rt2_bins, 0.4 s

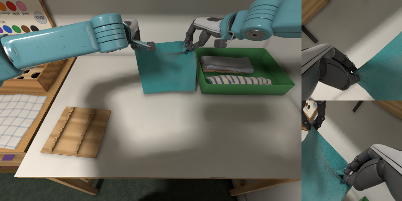R 646 -144 231, 27 25 -93, 83 43 36, 0, tips 16 42 123, 23 56 125, 4 56 124. L 646 51 231, 41 -11 -91, -91 0 -41, 0, tips 16 -42 123, 21 -59 125, 4 -54 123. Base. Head 0 52. Camera 166 0 519, 62 0 -78, 0 -100 0

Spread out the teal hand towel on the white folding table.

0 82 127 88 118 148 162 255 128 128 128 128 128 128 128 128 128 83 128 88 128 143 128 255 128 128 128 128 128 128 128 128 128 128 128 128 128 128
